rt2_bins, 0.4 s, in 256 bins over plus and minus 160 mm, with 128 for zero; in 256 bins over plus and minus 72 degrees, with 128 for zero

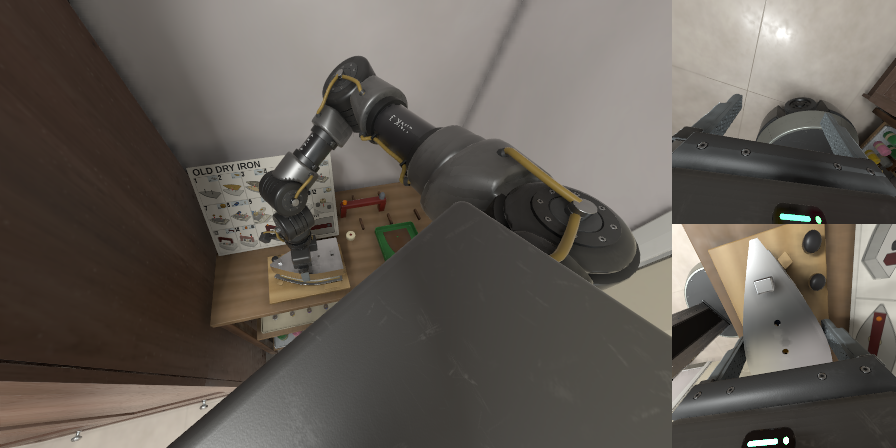R 408 -175 883, -1 0 -100, 88 -47 -1, 99. L -57 452 487, 0 0 -100, 93 -36 0, 110. Base. Head -40 55. Camera 106 -46 1528, 44 -37 -82, -64 -77 0

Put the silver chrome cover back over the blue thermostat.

0 128 128 120 128 128 128 43 128 128 128 128 128 128 0 128 128 128 128 128
